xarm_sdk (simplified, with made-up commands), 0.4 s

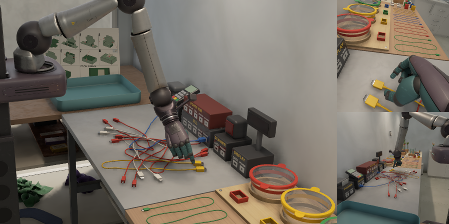R 509 -326 53, 40 -13 -91, -31 -95 0, 17, tips 15 24 124, 15 69 125, 6 43 74, -10 40 66, -21 39 60. Base. Camera -226 -1654 799, 41 84 -36, 91 -42 4
arm.set_servo_cartesian([508.8, -325.8, 52.6, -179.9, -24.8, -18.3])
arm.set_gripper_position(150)
arm.move_thumb(15.2, 24.1, 124.1)
arm.move_index(15.5, 68.9, 125.4)
arm.move_middle(6.4, 43.4, 74.3)
arm.move_ring(-9.8, 40.0, 66.2)
arm.move_little(-21.2, 38.8, 59.7)
base.move(0.0, 0.0, 0.0)

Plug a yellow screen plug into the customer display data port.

arm.set_servo_cartesian([528.5, -333.4, 15.0, -179.9, -24.7, -18.6])
arm.set_gripper_position(148)
arm.move_thumb(15.4, 24.0, 124.1)
arm.move_index(15.4, 69.0, 125.3)
arm.move_middle(6.4, 43.3, 73.9)
arm.move_ring(-9.8, 40.1, 65.8)
arm.move_little(-20.9, 38.8, 59.8)
base.move(0.2, 0.0, 0.0)
